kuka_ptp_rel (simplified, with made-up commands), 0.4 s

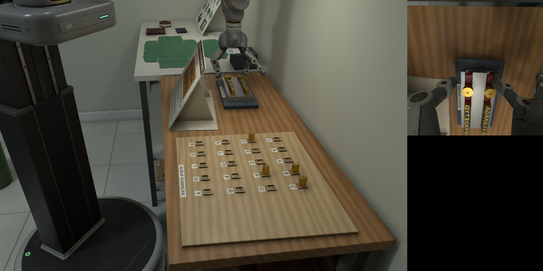R joints -54 66 12 76 -30 46 28, 366 565 886, 0 -1 -100, 85 53 -1, 77, tips 0 -52 176, 30 124 157, 0 48 178, -30 125 157. Torso joints 935. Base. Camera 842 -623 1372, -38 76 -53, 89 45 0

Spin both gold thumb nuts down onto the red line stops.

PTP_REL {A1 4.36, A2 1.70, A3 1.30, A4 -3.27, A5 -2.35, A6 2.44, A7 -3.90}
GRIP(74.6)
SET_thumb({thumb_x 0.0, thumb_y -1.7, thumb_z 0.1})
SET_middle({middle_x 0.0, middle_y -2.3, middle_z -0.8})
SET_base({forward 0.2, left 0.0, turn_left -0.05})
